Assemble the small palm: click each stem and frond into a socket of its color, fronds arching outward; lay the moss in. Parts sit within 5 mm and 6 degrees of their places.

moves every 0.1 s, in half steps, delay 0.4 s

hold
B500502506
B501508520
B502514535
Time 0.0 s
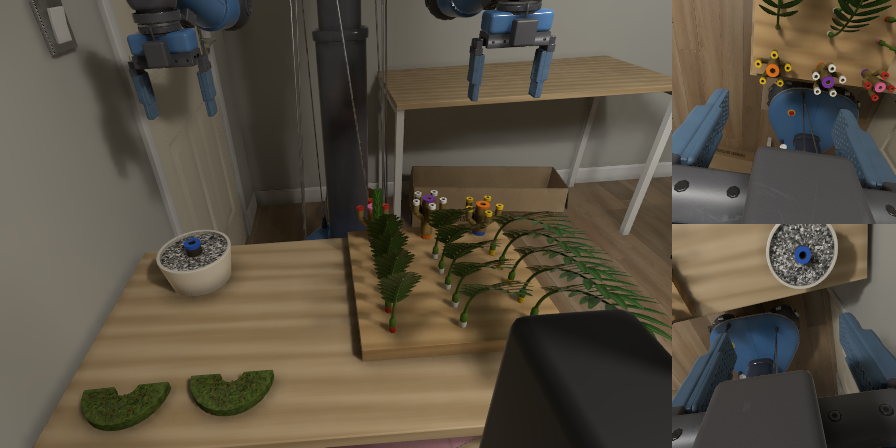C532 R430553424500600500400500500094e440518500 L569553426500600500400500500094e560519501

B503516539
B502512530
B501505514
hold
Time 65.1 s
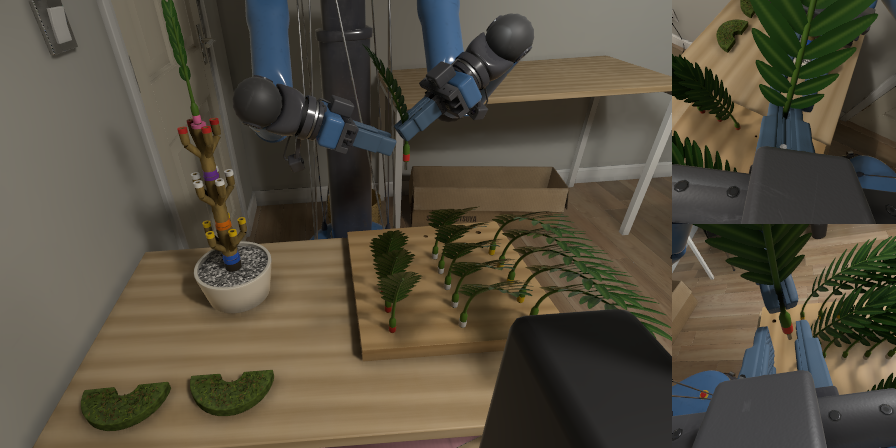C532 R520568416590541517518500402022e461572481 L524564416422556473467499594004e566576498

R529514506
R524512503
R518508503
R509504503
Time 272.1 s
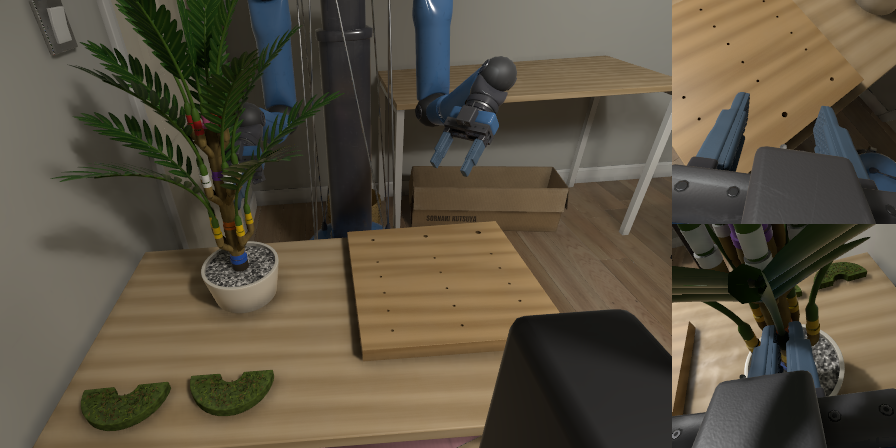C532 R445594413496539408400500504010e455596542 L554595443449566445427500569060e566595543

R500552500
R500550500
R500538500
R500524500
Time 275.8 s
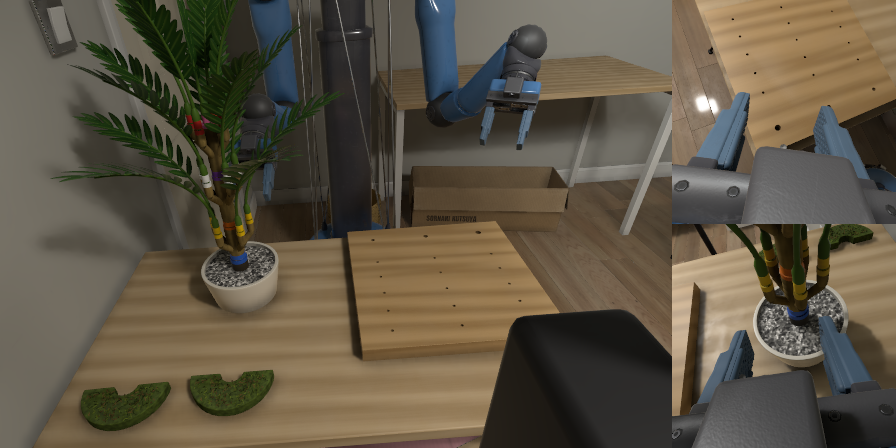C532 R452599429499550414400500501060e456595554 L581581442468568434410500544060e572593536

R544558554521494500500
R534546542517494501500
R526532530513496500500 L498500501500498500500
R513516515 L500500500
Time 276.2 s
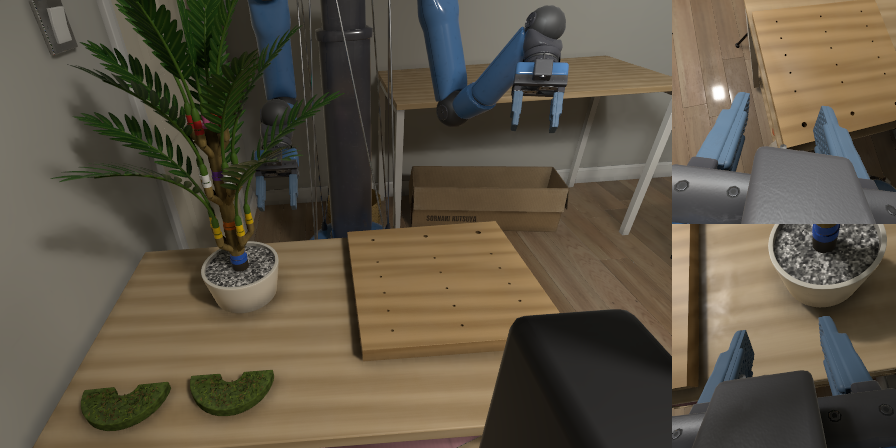C532 R463614442502565424400500497060e453594563 L594574442477569431405500532060e578591530

hold
R500500500502500499500
hold
hold
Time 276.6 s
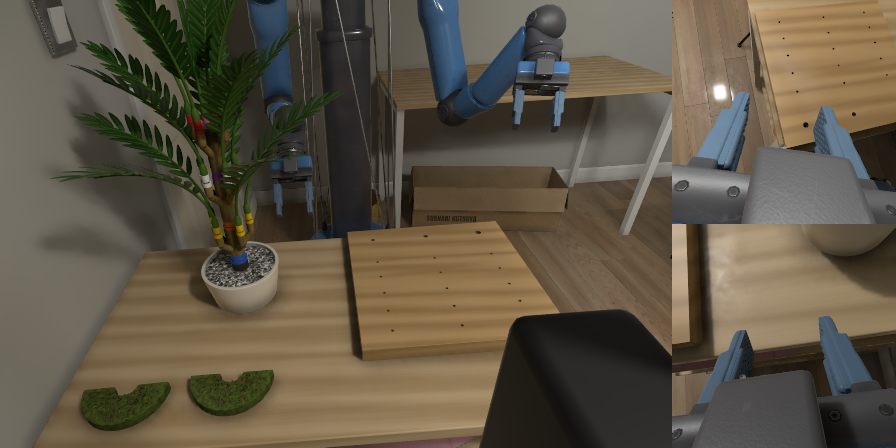C532 R470623450504573432400500494060e450593567 L594574442478569431405500531060e578591530

B500500499
B503499492
B507497480
B512495467
B516493456
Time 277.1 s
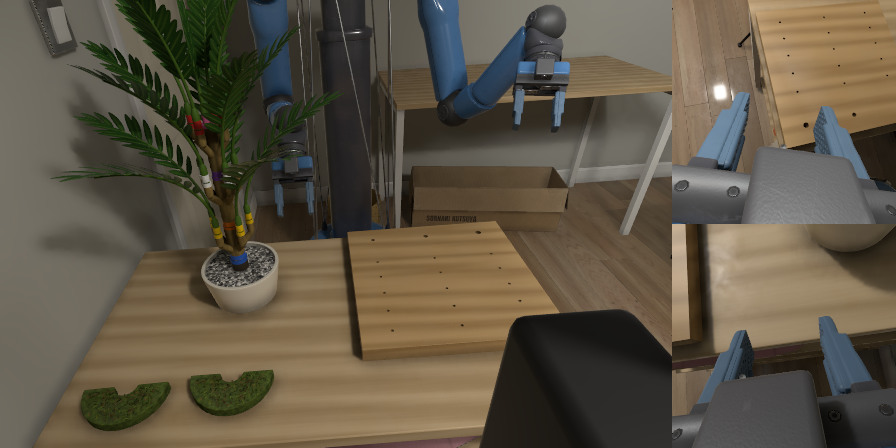C532 R470623450504574433400500494060e450593567 L594575442478569431405500531060e578591530

B519491446
B522490437
B524489431
B525488427
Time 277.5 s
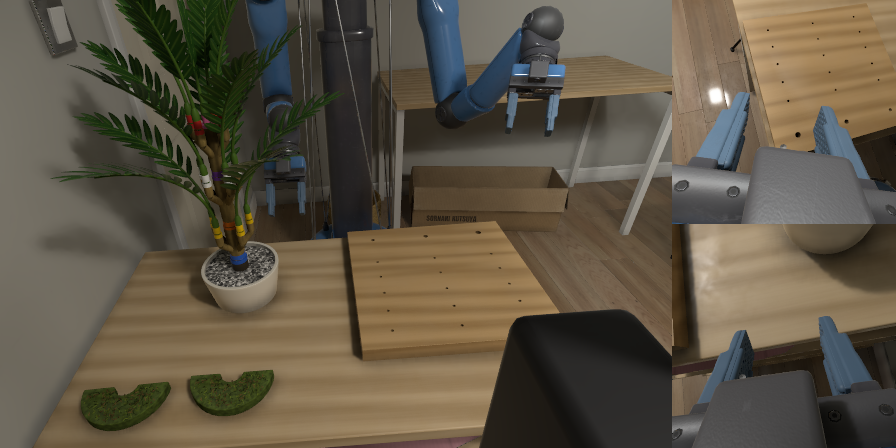C532 R463622450500574432400500500060e449593567 L586574435474569433407500536060e575591523

B526487425
B525488427
B524489430
B522490436
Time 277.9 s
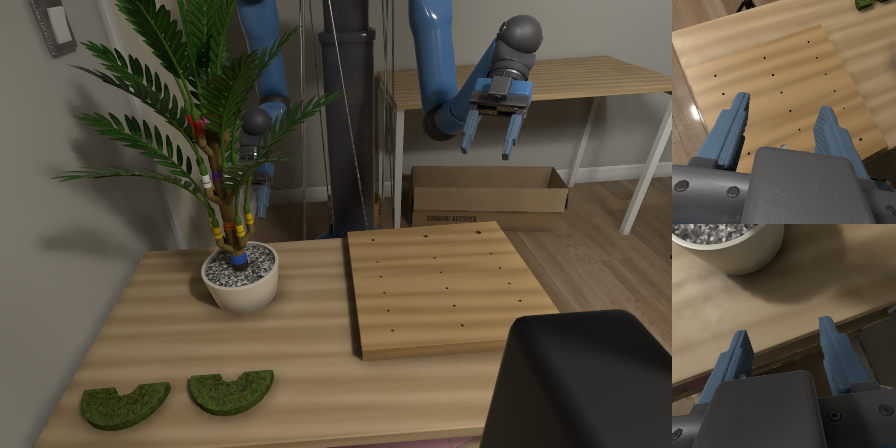C532 R437623450488574434402500518060e446593568 L556575413462569439415500553060e561591502

B519491444
B516493454
B512495465
B508497478
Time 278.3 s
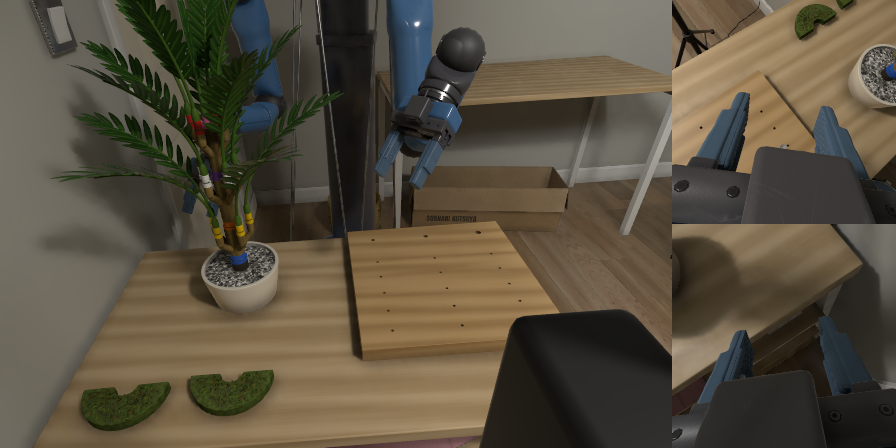C532 R408623457473574438408500540060e443593570 L515575394449569449429500571060e540591479

B503499491
hold
hold
hold
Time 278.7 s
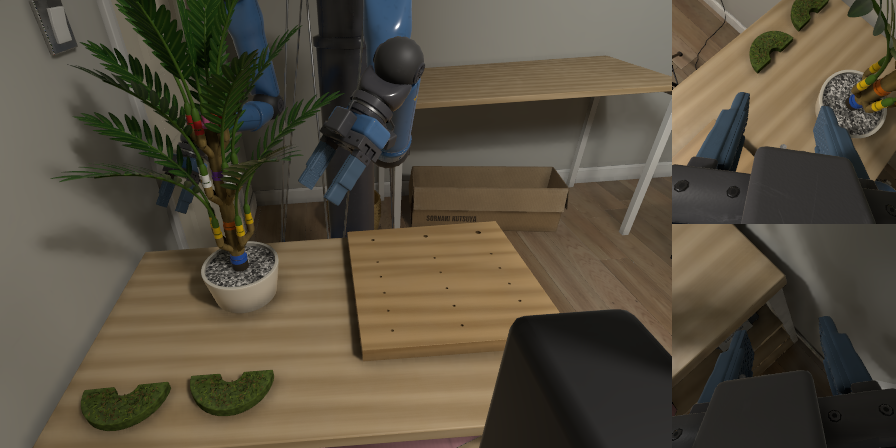C532 R390623465465574443415500553060e441593572 L486575387442569457440500580060e524591468

hold
hold
R500502500 L500502500
R500510500e500512500 L500510500e500512500
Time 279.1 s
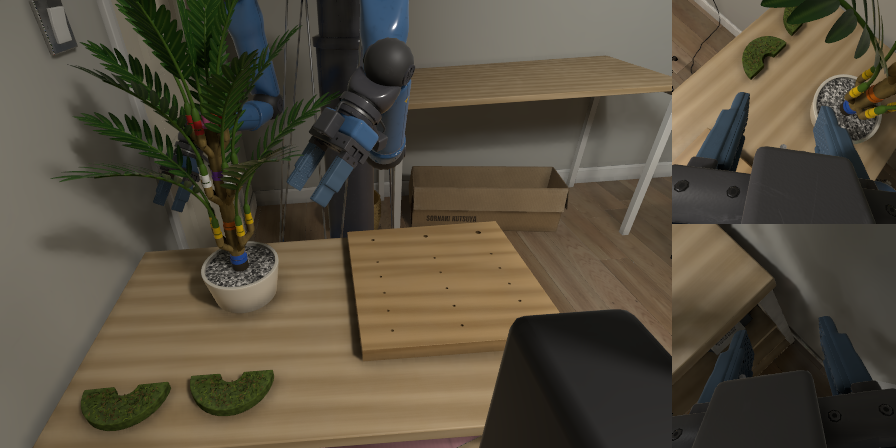C532 R388623466463574443416500554060e441593572 L484575387441569458442500581060e522591467

R501524502e500526500 L500524500e499526498
R500536500e500538500 L500536500e500538500
R500546500e500540500 L500546500e501542504
R500552500e501542502 L500552500e500544508
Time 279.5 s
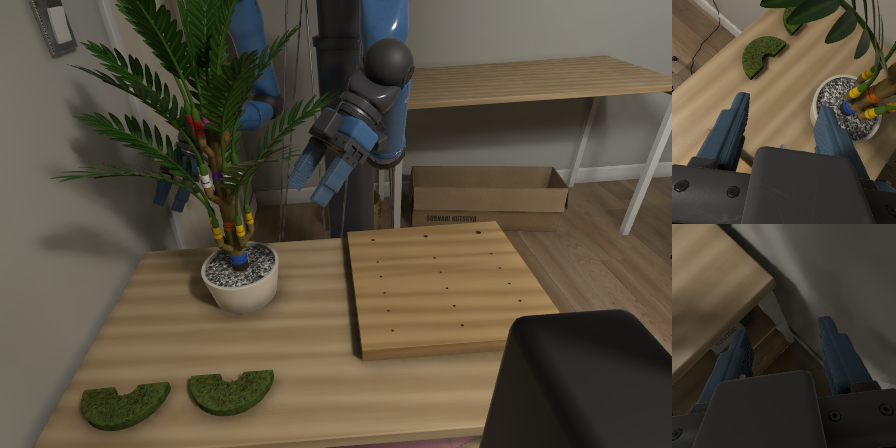C532 R388623466464574443416500554060e441593572 L484575386441569458442500581060e522591467

R500546500e500540500 L500546500e501542504
R500540500e500540500 L500540500e500540500
R500538500e500540500 L500538500e500540500
R500538500e500540500 L500538500e500540500
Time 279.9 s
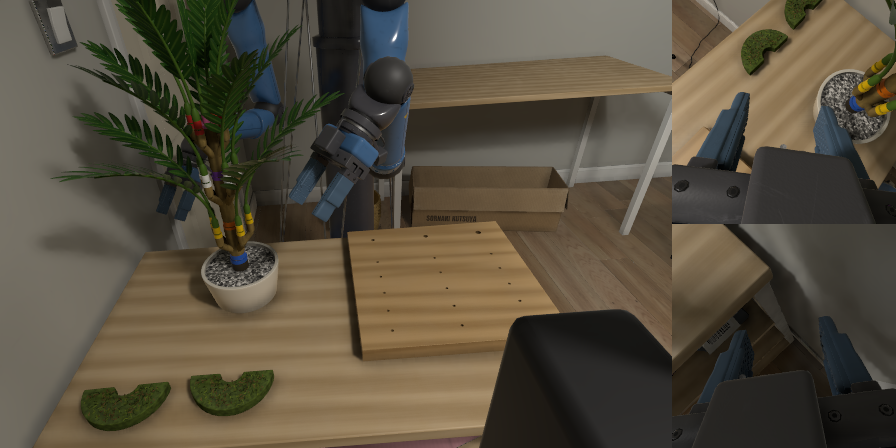C532 R388631466464574443416500554060e441600572 L484583387441569458442500581060e522599468

R500538500e500540500 L500538500e500540500
R500538500e500540500 L500538500e499540498
R500538500e500540500 L500538500e499540498
R500538500e500540500 L500538500e500540500
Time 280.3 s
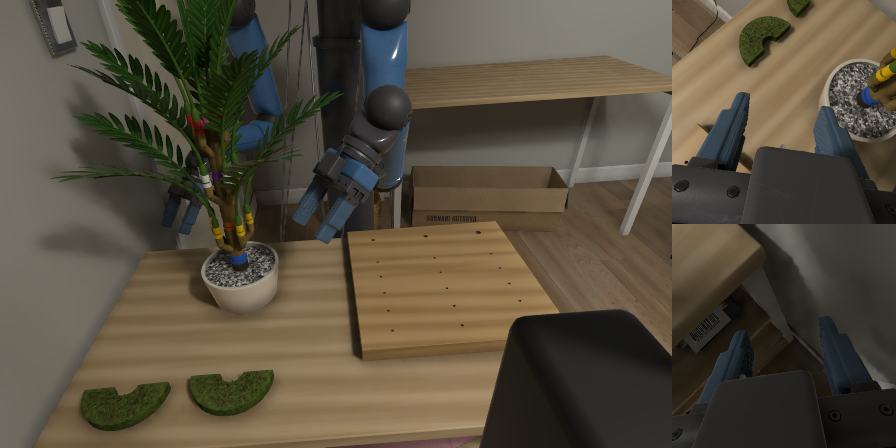C532 R388641466463574443416500554060e441609572 L484593386441569458442500581060e522608468

R500538500e500540500 L500538500e500540500
R500536500e500540500 L501536502e499540498
R500528500e499540498 L501526502e499538490
R500514500e499526498 L500514500e499524490
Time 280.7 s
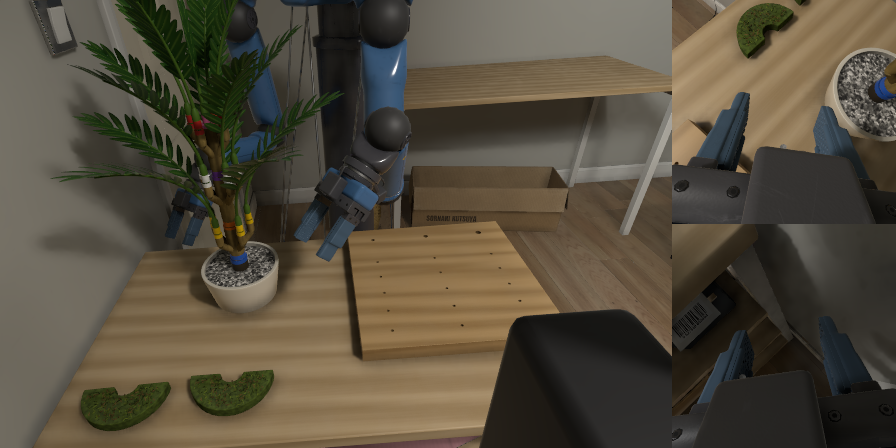C532 R388650466463574443416500554060e441618572 L484601386441569458442500581060e522617468

hold
hold
hold
hold
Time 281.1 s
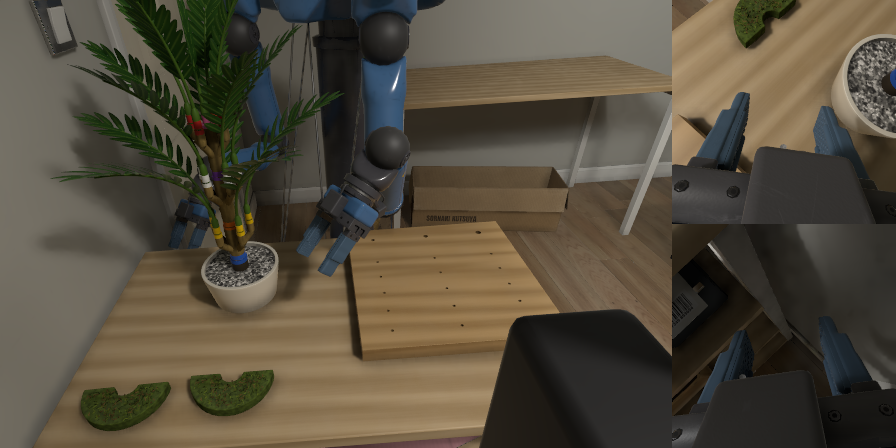C532 R388657466463574443416500554060e441627572 L484609387441569458442500581060e522625467

hold
L501502498497492505500
L499504496492484509500
L490506501489476512500
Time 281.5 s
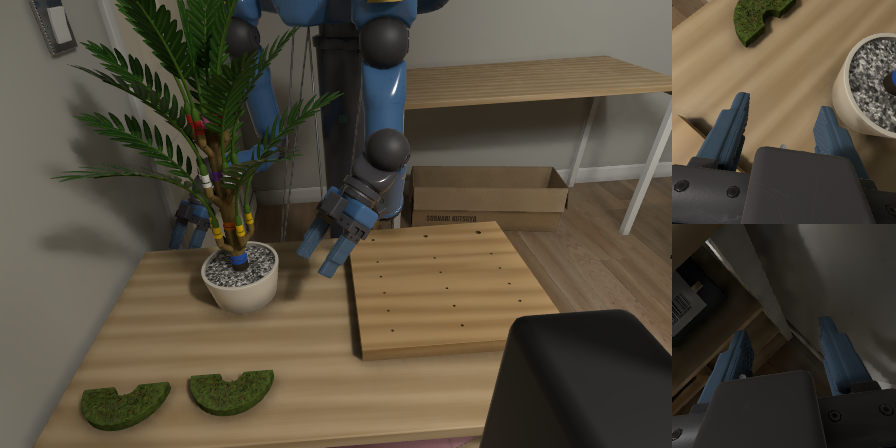C532 R388658466463574443416500554060e441628572 L484609387441569458442500581060e522626467

L480510508488470514500
L469512507487466512500
L456516501488468510500
L445518485494474506500
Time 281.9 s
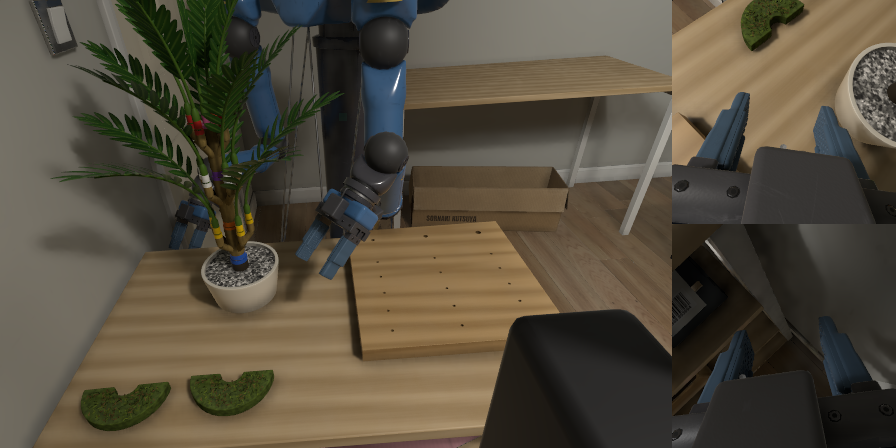C532 R388658466463574443416500554060e441628572 L483610386442565451435500576060e523627470

L438518469497480503500
L430518448500490500500
L427518430503496497500
L428516422507502496500
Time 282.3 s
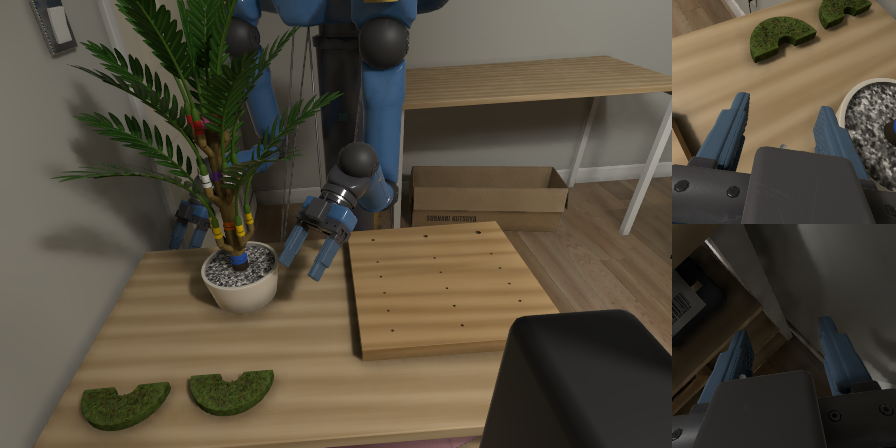C532 R388658466463574443416500554060e441628572 L475613387451556433419500559060e522630485

L431514419509508495500
L436512415508510493500
L438510412510512493500
L438510412510516493500
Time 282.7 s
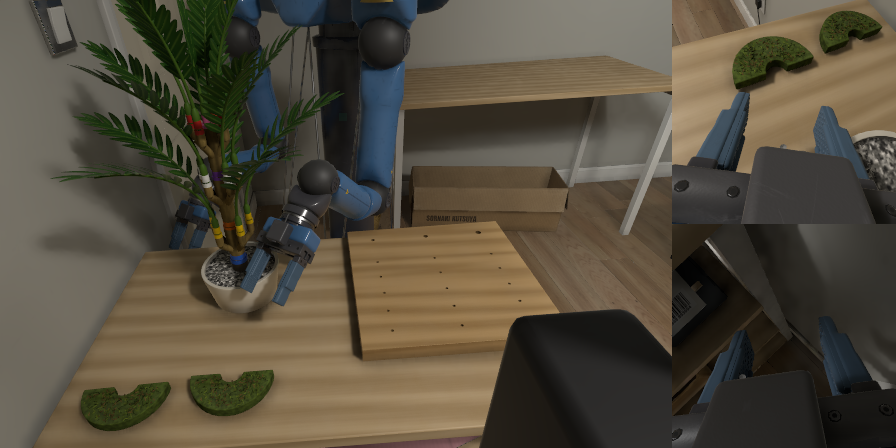C532 R388658466463574443416500554060e441628572 L460617374457557430415500552060e516629477

L440510412510518493500
L443508415510520493500
L443506417510522491500
L450506432508524491500
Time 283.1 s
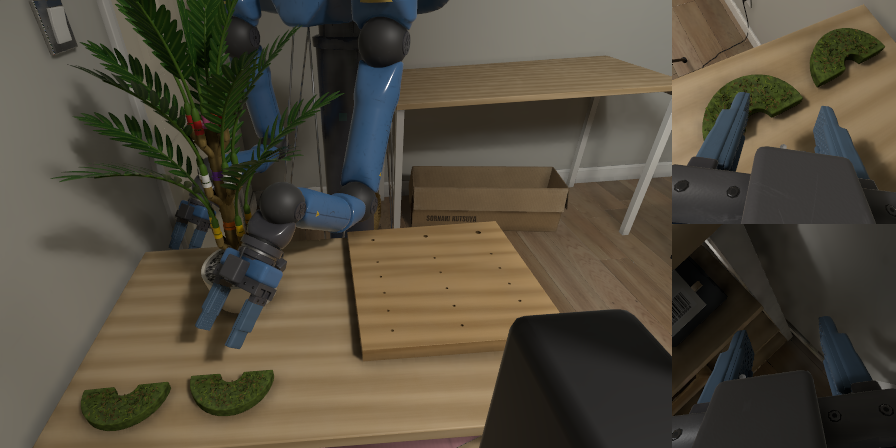C532 R388658466463574443416500554060e441628572 L445620355454564438419500559060e505620458

L456504446506526494500
L463504461506526494500
L474500485503526497500
L487498512500528500500
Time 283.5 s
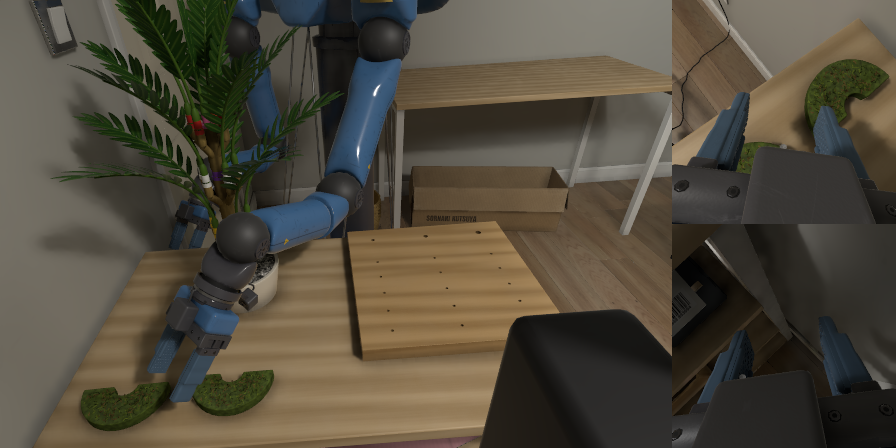C532 R388658466463574443416500554060e441628572 L431623337450571450429500571060e496604438

L501498544499526502500
L511498564497522505500
L515500564498516507500
L513498548498510507500
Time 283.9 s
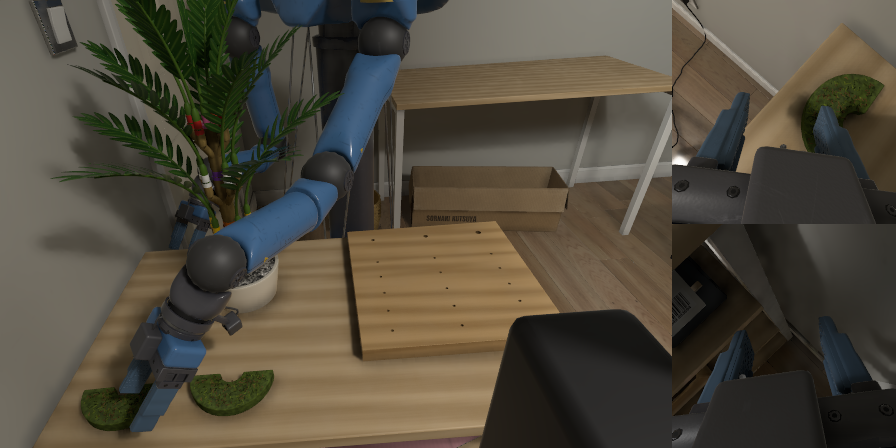C532 R388658466464574443416500554060e441628572 L424624331444574463445500583060e491587425

L508498525
hold
hold
hold
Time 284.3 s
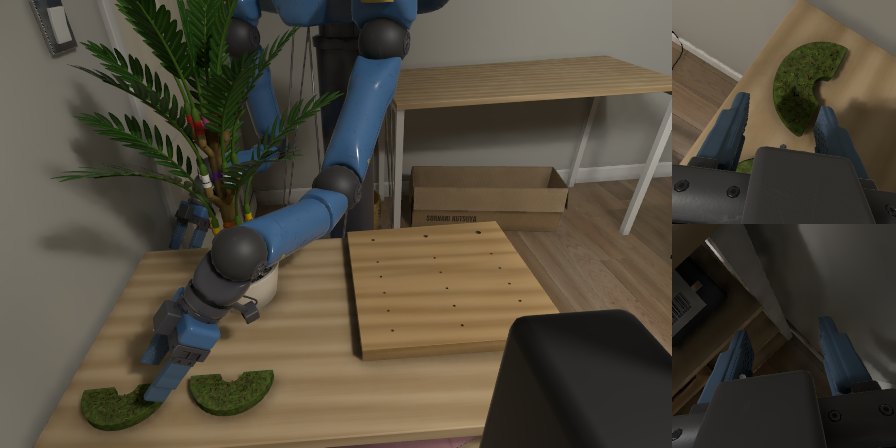C532 R388658466464574443416500554060e441628572 L426624344437571470457500590060e495597431

hold
hold
L501498502
hold
L502498499
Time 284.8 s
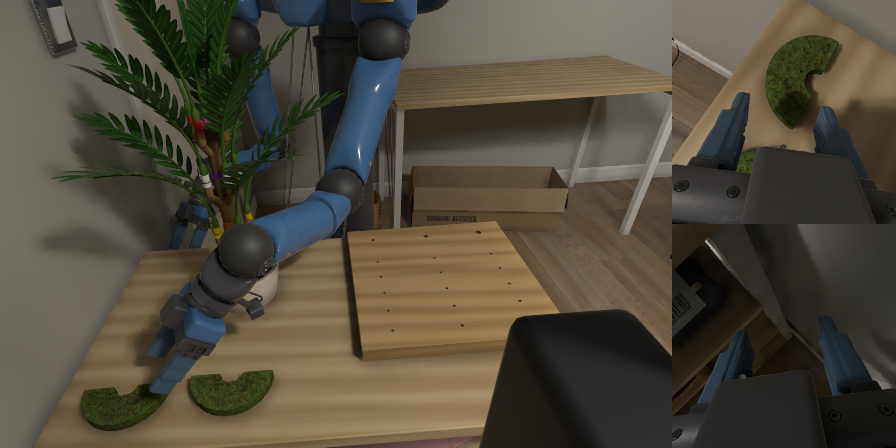C532 R388658466464574443416500554060e441628572 L426624345436571470458500591060e496600434

hold
L500498500
L491502497499500502500
L467510487495500510500
L445518477493502517500
L435524472492502521500
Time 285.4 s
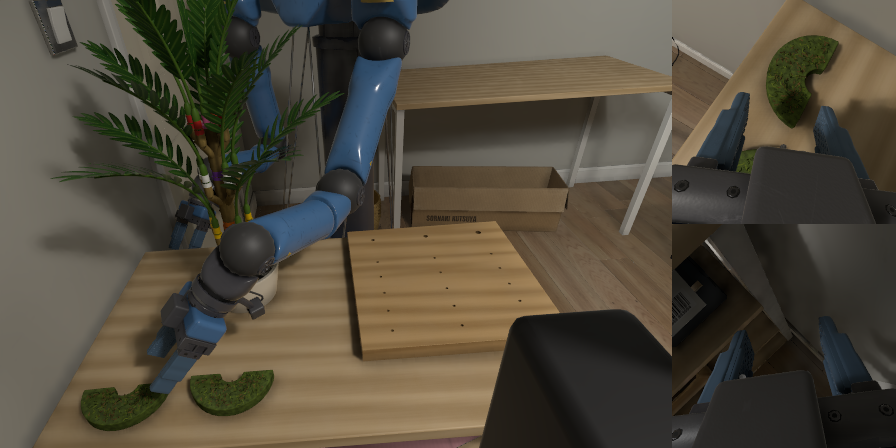C532 R388658466464574443416500554060e441628572 L427623345436571470458500591060e497600434

L442524474491500519500
L464528484493500512500
L483530493495500506500
L495528497
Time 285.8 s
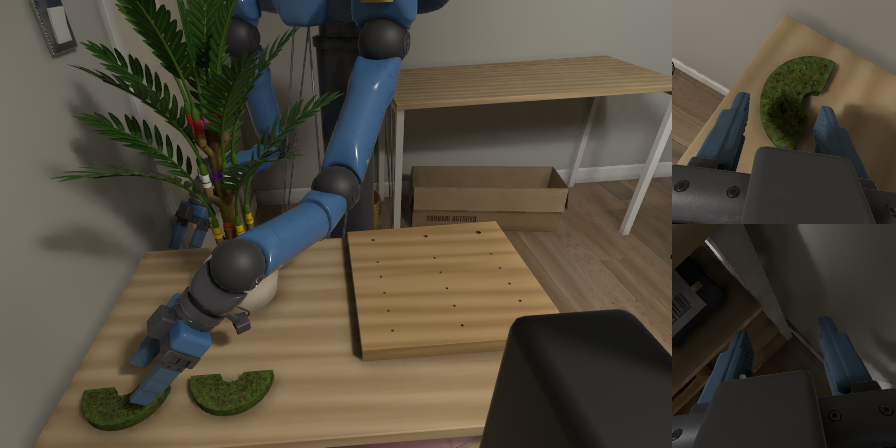C532 R388658466463574443416500554060e441628572 L418626342429563469459500591060e495598432

L500522500
L500512500
hold
hold
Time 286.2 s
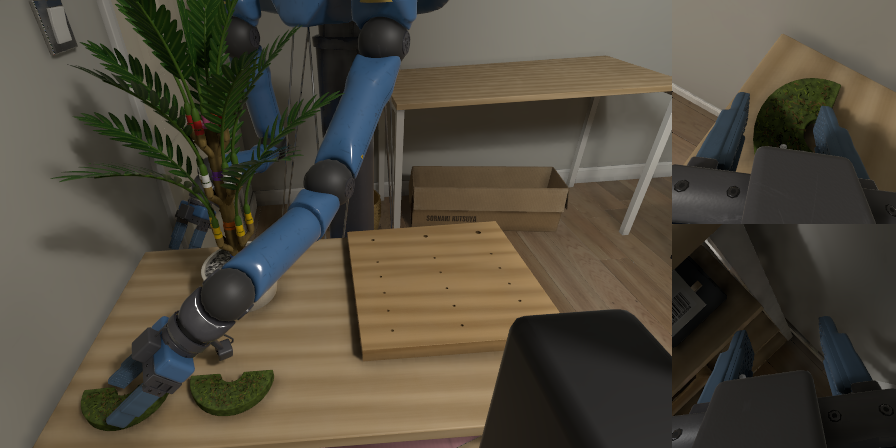C532 R388658466464574443416500554060e441628572 L411633339424556466459500591060e491593430

L502498501500500500497
L502500501500500500496
L500500500
L500500500500500500497
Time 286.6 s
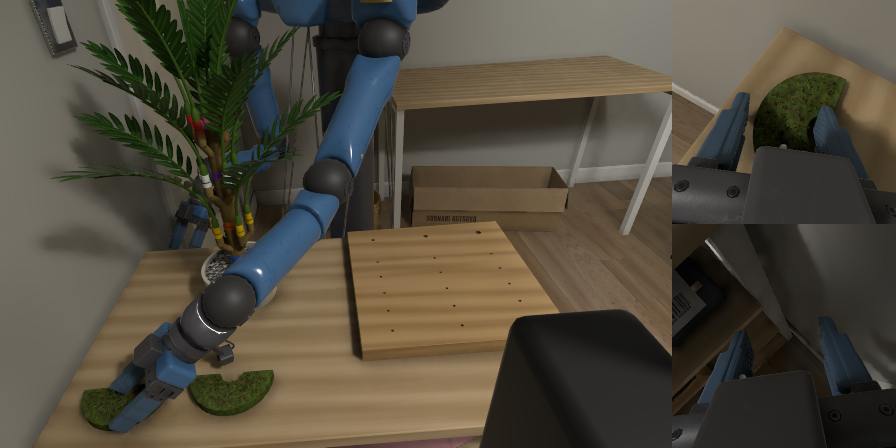C532 R388658466464574443416500554060e441628572 L411635339425556466459500591060e491592429

hold
L500500500500500500497
hold
L500500500500500500497
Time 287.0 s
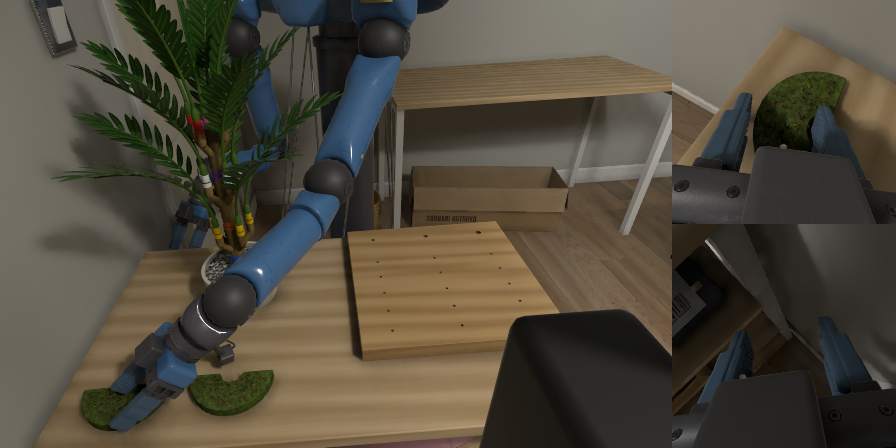C532 R388658466464574443416500554060e441628572 L411635339424556466459500591052e491593430

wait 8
L499482498
L498466494500498500500
L497462478501490502500
L496466459499484502500
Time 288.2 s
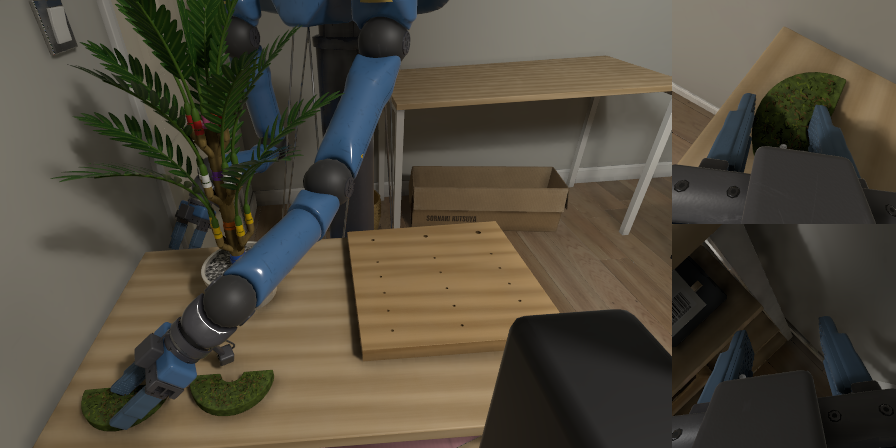C532 R388658466464574443416500554060e441628572 L411635339424556466459500591049e491592429

L502468445497474503500
L512470444497468503500
L528470462497466505500
L542468485495466506500
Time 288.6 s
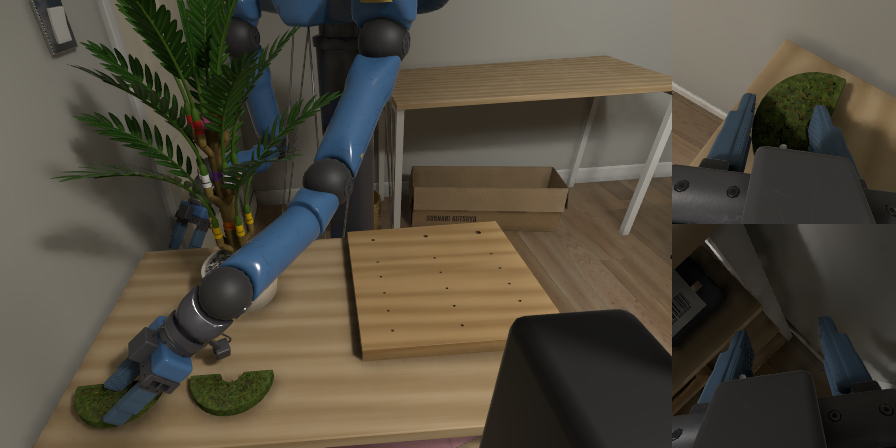C532 R388658466463574443416500554060e441628572 L411630337425556464456499590049e491591429

L554470513494470506500
L562468531494474506500
L568470546494474506500
L574470557492476507500
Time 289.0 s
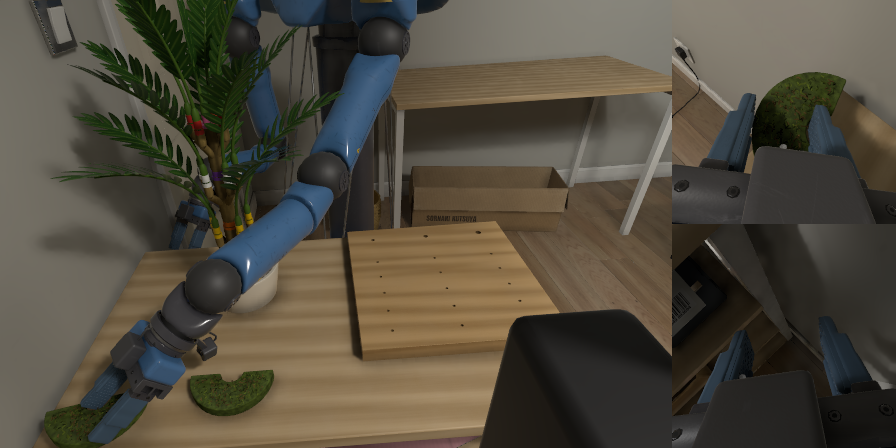C532 R388658466464574443416500554060e441628572 L413623326434553447438500578049e489589428

L574474565493478504500
L575476569495480504500
L573478574495480504500
L571480575495480504500
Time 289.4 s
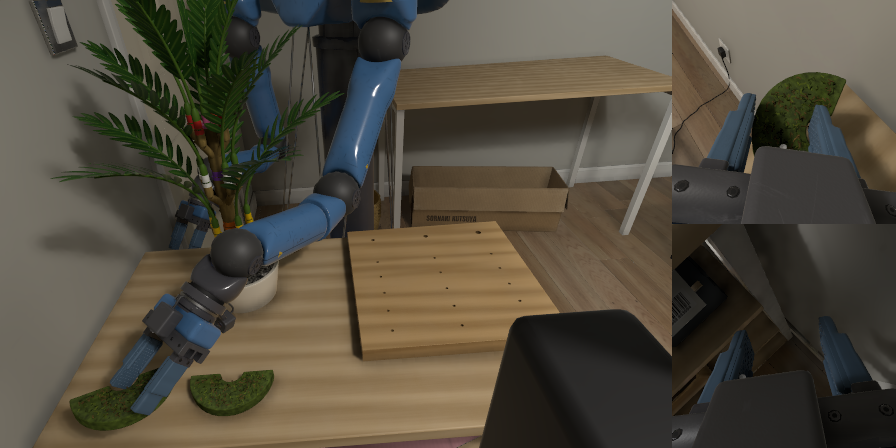C532 R388658466464574443416500554060e441628572 L427616331445548432422500563049e496606441

L569482577496480501500
L568486580498480501500
L566490580500480500500
L563492583502478499500
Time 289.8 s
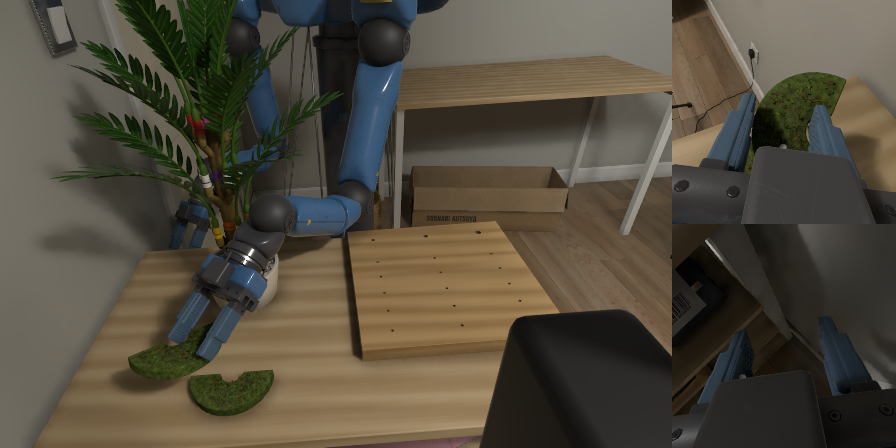C532 R388658466464574443416500554060e441628572 L444610347455542421413500549049e504620457

L558498587503474497500
L555506590507472496500
L544514591511470497500
L530520591516466497500
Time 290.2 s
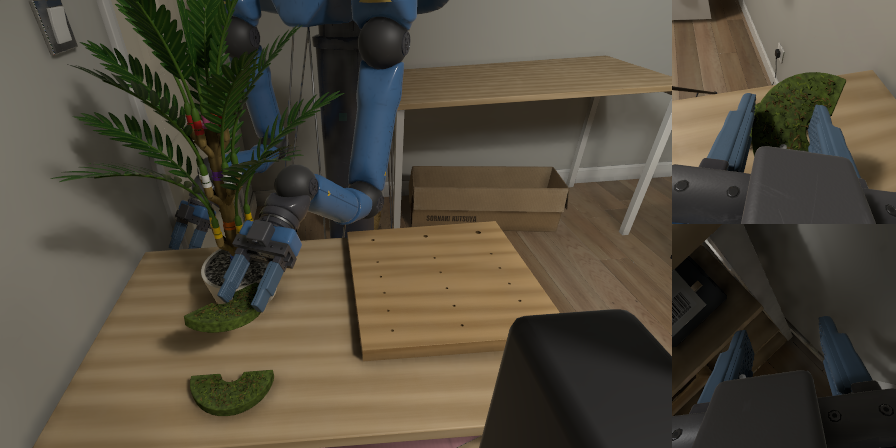C532 R388658466464574443416500554060e441628572 L459607364467540414406499535049e511627472

L512522588516466499500
L496524583516468499500
L484522572515474500500
L479518554510480499500
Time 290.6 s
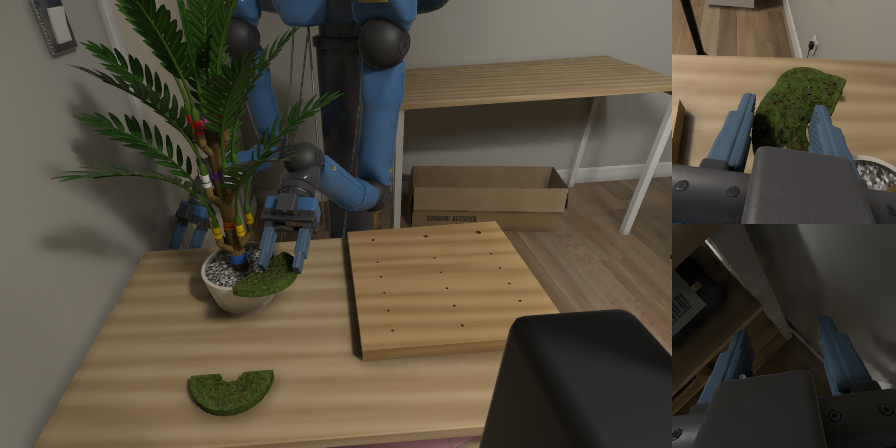C532 R388658466463574443416500554060e441628572 L471607384487545411401500515049e517630486

L483512532506486498500
L490506514504494499500
hold
hold
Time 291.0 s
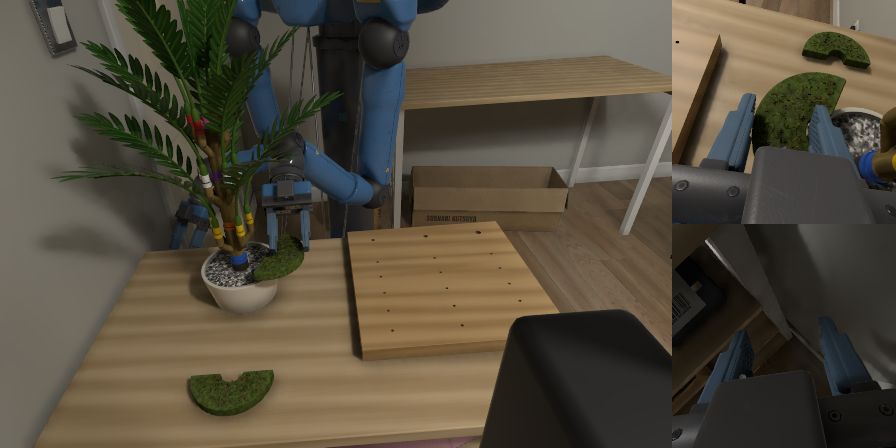C532 R388658466463574443416500554060e441628572 L472611402507554416400499491049e516630489

L498502499
L490504495502500499500
L483506491502498501500
L481508491
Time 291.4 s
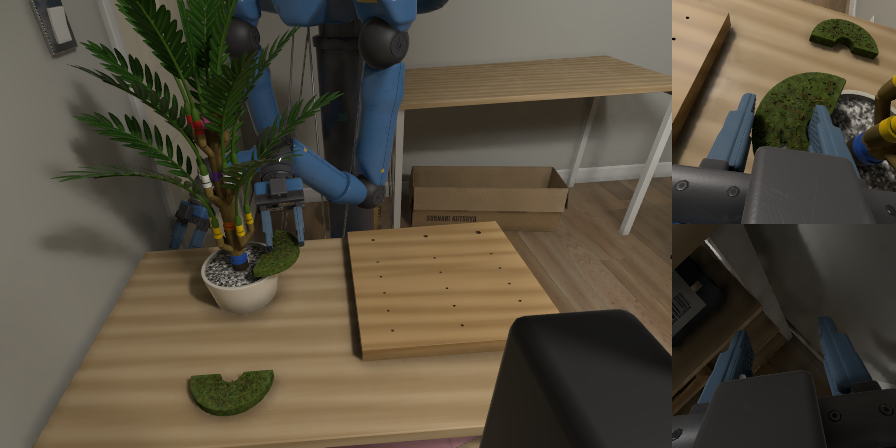C532 R388658466464574443416500554060e441628572 L470613406513556418401500485049e514630489

L483508493
L488504495501498502500
L491504497
L493506496
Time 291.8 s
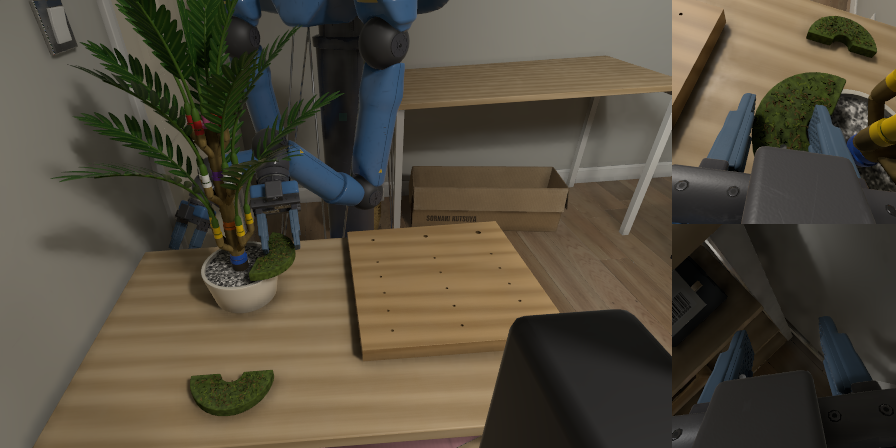C532 R388658466464574443416500554060e441628572 L467614405513557419401500484049e512630488

L493510496501500498509
L494510495
hold
hold
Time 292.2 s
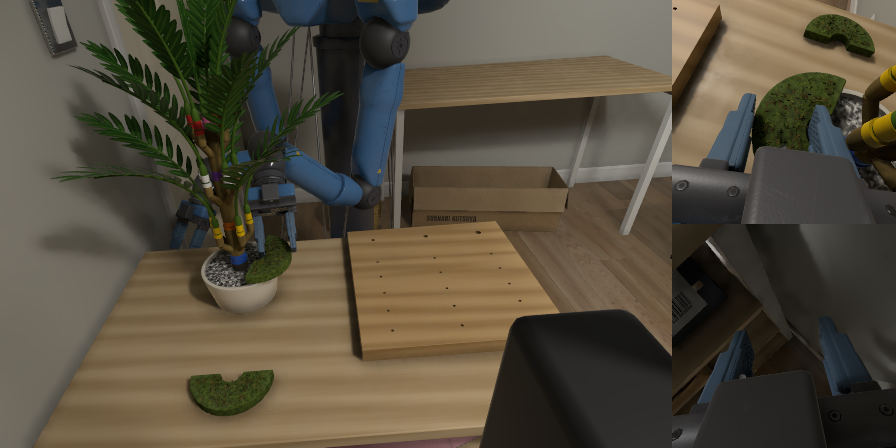C532 R388658466463574443416500554060e441628572 L466615404513557419401498483049e511629487

L493502498500500500500
L496498499499502509500
L498494501496502520500
L502488501493502525500
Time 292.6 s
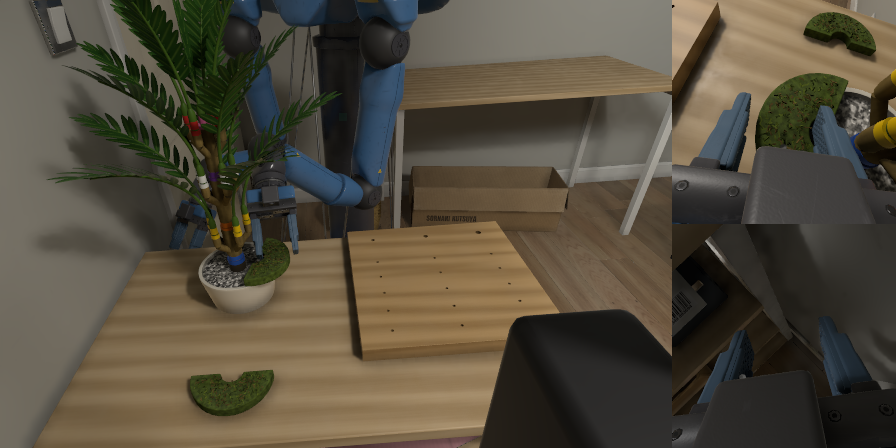C532 R388658466463574443416500554060e441628572 L466616404513557419401499483057e511630487

L503486503493504525500
L504496501496510520500
L503500495498516515500
L503500495500518515500
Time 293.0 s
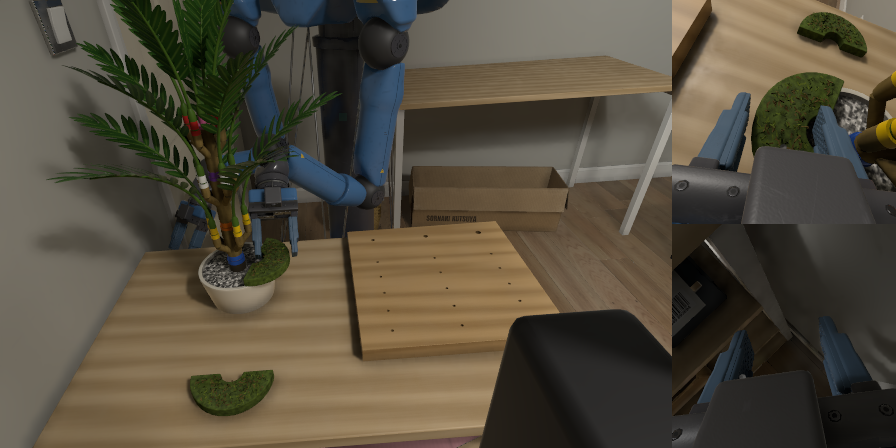C532 R388658466464574443416500554060e441628572 L465616404506556418402489485058e513630488

L503500495500520515500
L503500495500520513500
L503500497500520513497
L505502494500520513496
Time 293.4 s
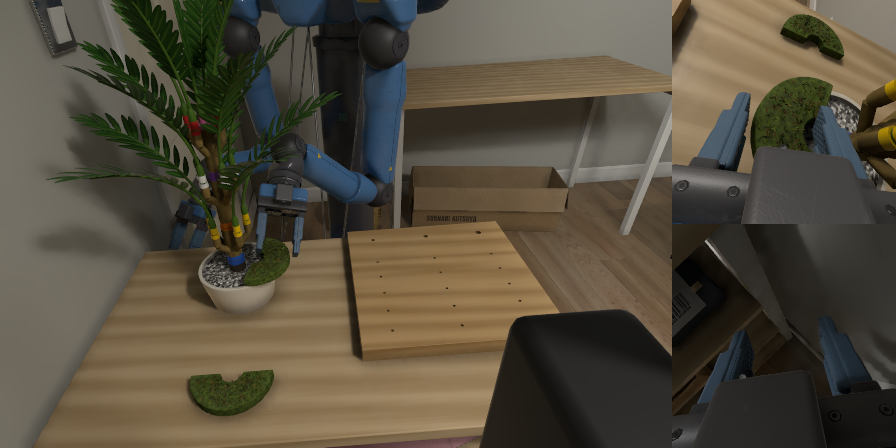C532 R388658466464574443416500554060e441628572 L466615403491554417404474494058e520631492

L506502492500518513500
L508502493502518512500
L508502493503520511500
L508502493503520511497
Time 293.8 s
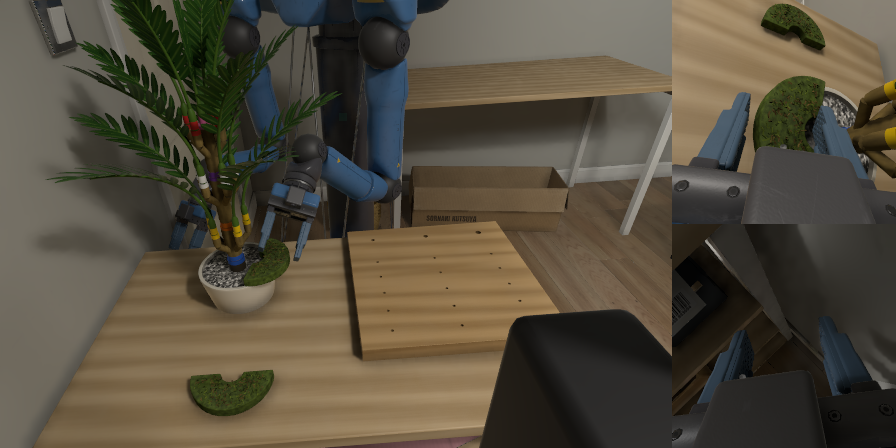C532 R388658466464574443416500554060e441628572 L466615402473553419407464508058e525631497

L506502494502518512500
L505502496502512508497
L501500498501504502500
L498498499500500500497
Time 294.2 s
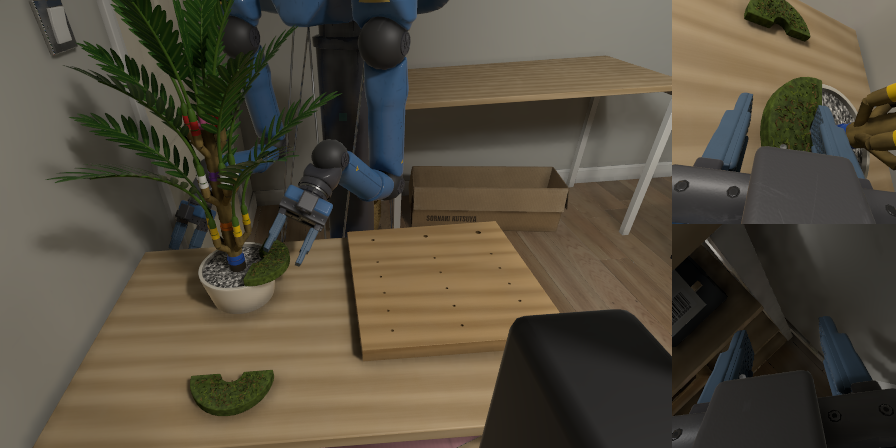C532 R388658466464574443416500554060e441628572 L468615401457551426413456521051e528631501

L500500500
L500500500500500500497
hold
L500500500500500500497
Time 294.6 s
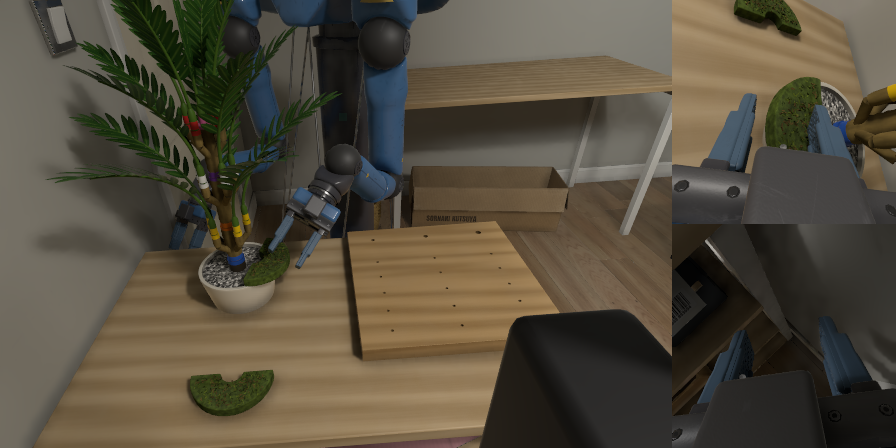C532 R388658466463574443416500554060e441628572 L469616400449549429417451526045e527631502

hold
L500500500500500500497
hold
L500498500500500500497
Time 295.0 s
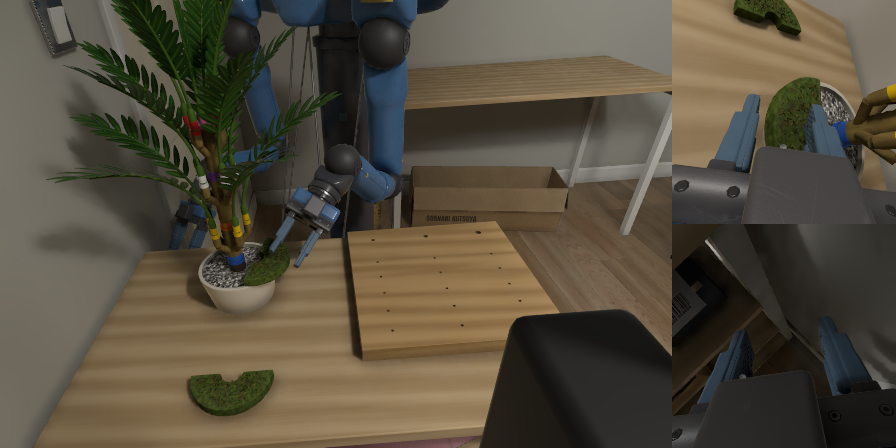C532 R388658466463574443416500554060e441628572 L469616400449549429417451526039e527631501

hold
hold
L498500501
L490500503
